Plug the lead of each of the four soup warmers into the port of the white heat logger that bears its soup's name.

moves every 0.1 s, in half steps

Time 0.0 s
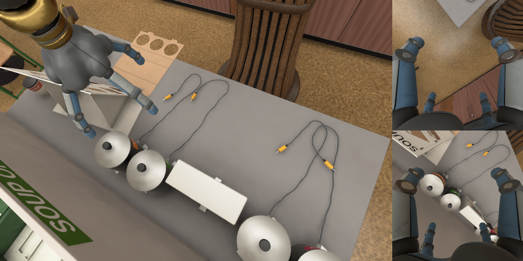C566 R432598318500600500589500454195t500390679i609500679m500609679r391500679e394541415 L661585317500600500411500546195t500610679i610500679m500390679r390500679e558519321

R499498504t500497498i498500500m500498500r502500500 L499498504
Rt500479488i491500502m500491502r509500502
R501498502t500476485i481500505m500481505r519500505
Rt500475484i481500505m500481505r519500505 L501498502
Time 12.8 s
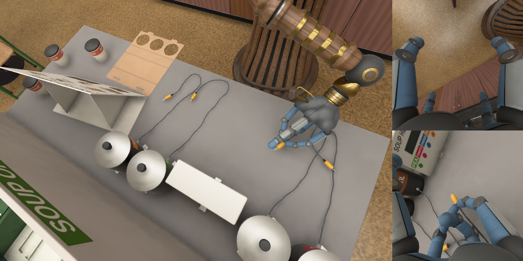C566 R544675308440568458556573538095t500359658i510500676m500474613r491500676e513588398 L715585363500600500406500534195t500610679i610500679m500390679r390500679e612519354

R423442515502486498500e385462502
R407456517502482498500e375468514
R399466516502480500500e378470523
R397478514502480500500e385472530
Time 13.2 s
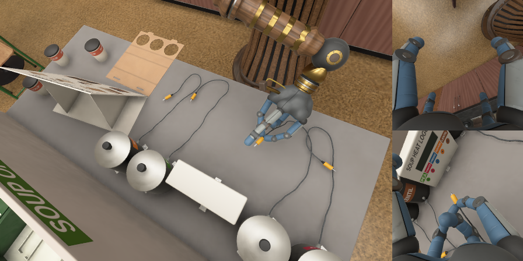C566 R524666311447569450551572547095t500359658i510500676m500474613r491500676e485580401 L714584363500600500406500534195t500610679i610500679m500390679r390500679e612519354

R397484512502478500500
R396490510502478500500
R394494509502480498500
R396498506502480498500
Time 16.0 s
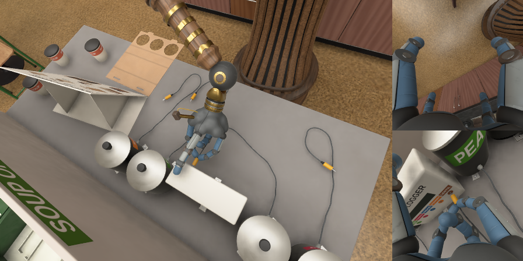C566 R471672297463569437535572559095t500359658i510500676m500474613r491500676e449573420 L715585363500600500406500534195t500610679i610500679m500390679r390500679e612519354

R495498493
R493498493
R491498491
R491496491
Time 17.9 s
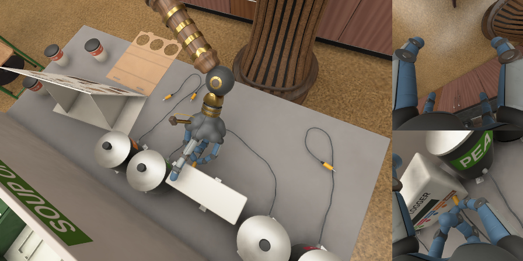C566 R469672293464569438535572560095t500359658i510505675m500474613r491506675e451573418 L715585363500600500406500534195t500610679i610500679m500390679r390500679e612519354

R499502508
R501502510
R501500510
hold
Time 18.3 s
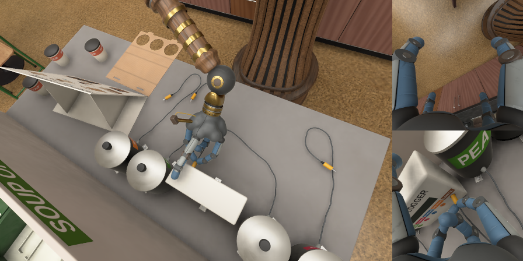C566 R469672294464569437535572559095t500359658i510500675m500474613r491500676e450573419 L715585363500600500406500534195t500610679i610500679m500390679r390500679e612519354

hold
hold
hold
Ri507500500r493500500
Ri508500501r492500501
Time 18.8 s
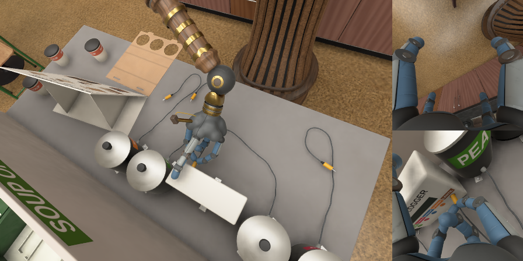C566 R469672294463569437535572559095t500359658i510500675m500474613r490500675e450573419 L715585363500600500406500534195t500610679i610500679m500390679r390500679e612519354

Ri508500501r492500501
Ri509500503r491500503
Ri503500502r497500502
Ri500500502r500500502
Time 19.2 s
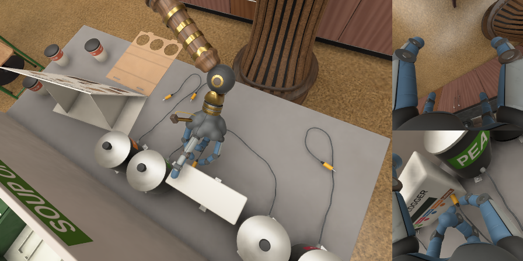C566 R469672295463569437535573559095t500359658i519500677m500474613r481500677e450573419 L715585363500600500406500534195t500610679i610500679m500390679r390500679e612519354

hold
Ri498500501
Rr502500500
Rr501500500
hold
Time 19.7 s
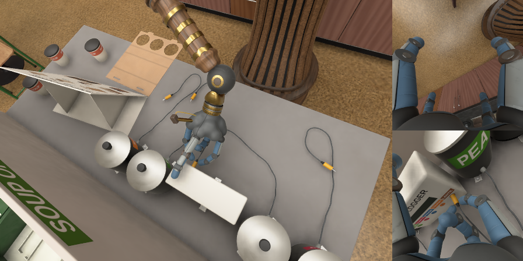C566 R469672295463569437535573559095t500359658i518500679m500474613r482500679e450573419 L715585363500600500406500534195t500610679i610500679m500390679r390500679e612519354

hold
R504486514e498490498
R512474527e488480504
R518468544
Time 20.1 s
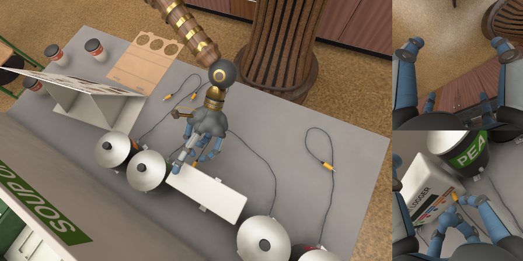C566 R471670297463569437535573559095t500359658i518500679m500474613r482500679e448571420 L715585363500600500406500534195t500610679i610500679m500390679r390500679e612519354

R523474563
R520484586
R515496605
R508506612500502500500
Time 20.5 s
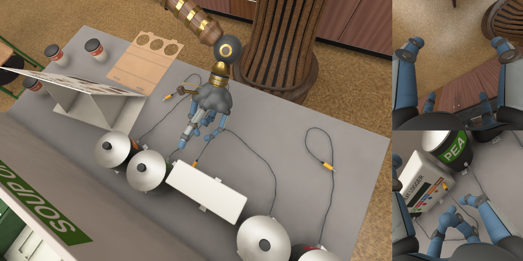C566 R475666315464569437535573559095t500359658i518500679m500474613r482500679e439569428 L715585363500600500406500534195t500610679i610500679m500390679r390500679e612519354

R500512613e460506548
R491516612
R485518611
R483520611500502500500
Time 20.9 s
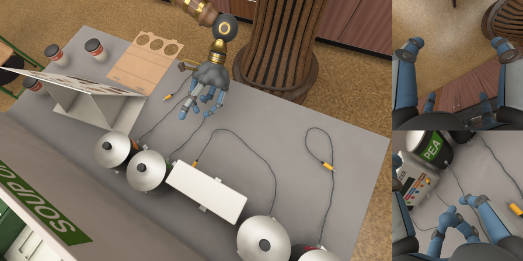C566 R474669341463568437535573558095t500359658i517500679m500474613r482500679e429570441 L715585363500600500406500534195t500610679i610500679m500390679r390500679e612519354

R483522611
R483526611
R483528607502502502500
R487528593
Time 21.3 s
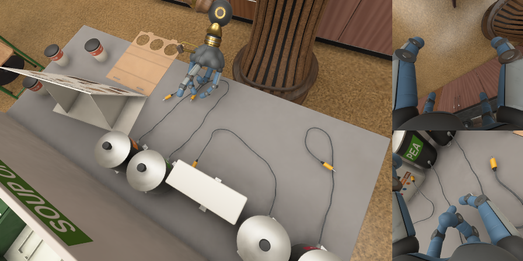C566 R471674362462568437536573558095t500359658i518500679m500474613r482500679e422573455 L715584363500600500406500534195t500610679i610500679m500390679r390500679e612519354

R490526576500502500500
R494522557
R498518543
R500512528
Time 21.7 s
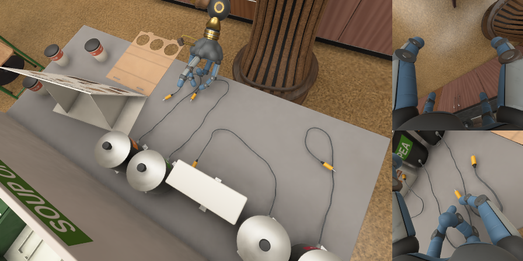C566 R469679376462568437536573557095t500359658i518500679m500474613r482500679e419576464 L715584363500600500406500534195t500610679i610500679m500390679r390500679e612519354

R499508518
R499504510
R501502506
hold
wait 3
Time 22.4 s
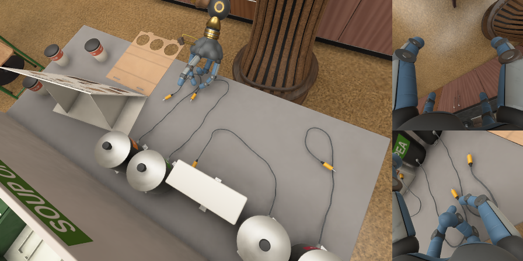C566 R469680378462568437536573558095t500359658i518500679m500474613r482500679e419577465 L715584363500600500406500534195t500610679i610500679m500390679r390500679e612519354

hold
R502500500
hold
R500498502
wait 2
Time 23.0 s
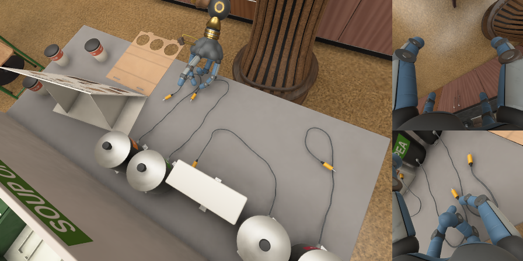C566 R469680377462568438536573558095t500359658i518500679m500474613r482500679e419577465 L715584363500600500406500534195t500610679i610500679m500390679r390500679e612519354

R497500494
R492502487
R487504478
R484508472
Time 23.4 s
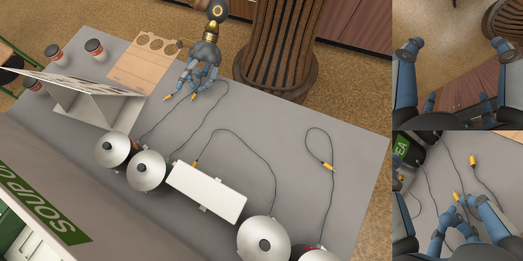C566 R467681374462568438536573558095t500359658i517500679m500474613r482500679e419577464 L715584363500600500406500534195t500610679i610500679m500390679r390500679e612519354

R482512472
R487514478
R490516485
R495516493500500500500
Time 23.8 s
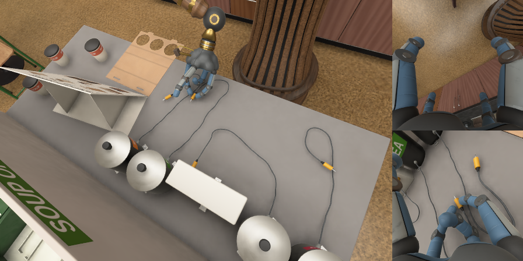C566 R464685369462568438536573558095t500359658i518500679m500474613r482500679e420578462 L715584363500600500406500534195t500610679i610500679m500390679r390500679e612519354

R498512498
R500506500
R498504502i500501500
R498504502i500503500r500502501
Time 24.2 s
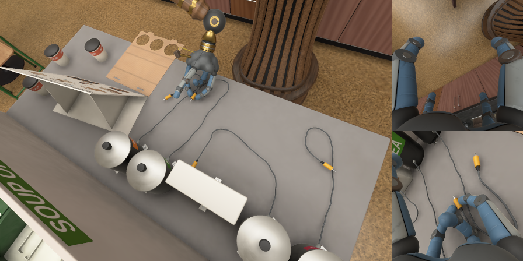C566 R464686368462568438536573558095t500359658i517498679m500474613r483498678e421579461 L715584363500600500406500534195t500610679i610500679m500390679r390500679e612519354

Ri500505501r500503502
Ri500506501r499505502
Ri500508501r498506502
Ri501509501r497507501
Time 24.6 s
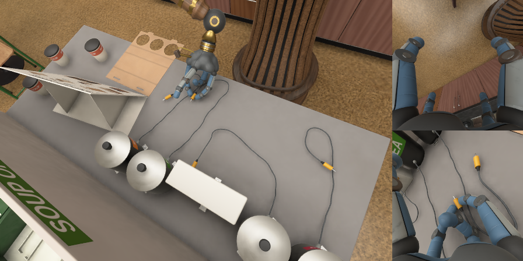C566 R464686368461568437536574557095t500359658i517499679m500474613r484499679e421579461 L715584363500600500406500534195t500610679i610500679m500390679r390500679e612519354

Ri489506497r512505496
Ri483502490r517502490
Ri485502491r515502491
Ri488503492r512503492
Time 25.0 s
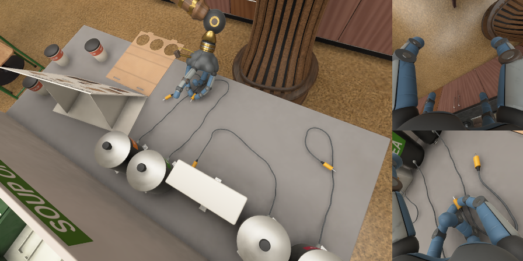C566 R464686368462568437536574557095t500359658i514499678m500474613r487499678e421579461 L715585363500600500406500534195t500610679i610500679m500390679r390500679e612519354

Ri489504493r511504494
Rr510504494
Ri490505494
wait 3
R500492500
R499482494
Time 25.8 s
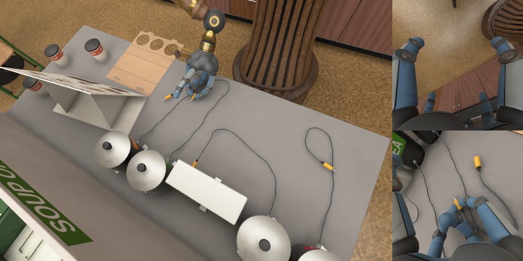C566 R464685368462568438536573558095t500359658i514503678m500474613r487503678e421579461 L715584363500600500406500534195t500610679i610500679m500390679r390500679e612519354

R497482478
R498492468i490500494r510499494
R501504476
R503512490r511498494
